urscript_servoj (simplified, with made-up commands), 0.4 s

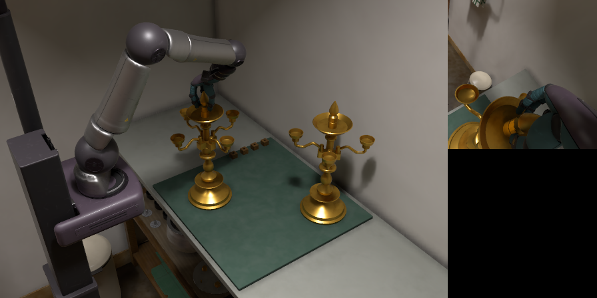R joints 28 29 41 93 18 72 -108, 463 116 400, 1 0 -100, -36 93 -1, 31, tips 15 24 125, 24 70 125, 6 69 126, -10 40 66, -21 39 59. Torso joints 892. Base. Camera -223 -1135 1258, 42 69 -59, 84 -53 -3
servoj([0.4895, 0.5072, 0.7097, 1.6250, 0.3209, 1.2588, -1.8884])
rq_move(173)
set_thumb([0.015, 0.024, 0.125])
set_index([0.024, 0.070, 0.125])
set_middle([0.006, 0.069, 0.126])
set_ring([-0.010, 0.040, 0.066])
set_little([-0.021, 0.039, 0.059])
set_torso([0.892])
set_base([0.000, 0.000, 0.0000])

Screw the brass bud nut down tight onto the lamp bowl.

servoj([0.3443, 0.6949, 0.7875, 1.3933, 0.0047, 1.6610, -2.2643])
set_middle([0.006, 0.070, 0.126])
set_ring([-0.010, 0.040, 0.065])
set_base([0.000, 0.000, -0.0002])
